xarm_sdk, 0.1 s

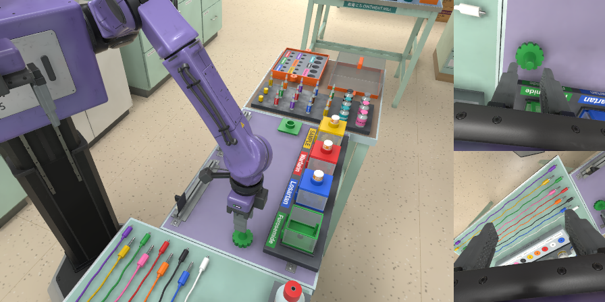R 355 -48 410, 0 0 -100, 0 100 0, 94. L 534 268 85, 0 0 -100, -44 90 0, 33. Base. Camera 840 -46 704, -56 48 -68, 65 76 0
right.set_servo_cartesian([355.4, -47.6, 409.6, 180.0, 0.0, 179.9])
right.set_gripper_position(850)
left.set_servo_cartesian([533.7, 267.6, 84.9, -179.9, -0.1, -154.0])
left.set_gripper_position(298)
base.move(0.0, 0.0, 0.0)

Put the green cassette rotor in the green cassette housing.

right.set_servo_cartesian([355.4, -47.5, 409.6, 180.0, 0.0, 179.9])
left.set_servo_cartesian([533.8, 267.6, 58.7, -179.9, -0.1, -154.0])
left.set_gripper_position(266)
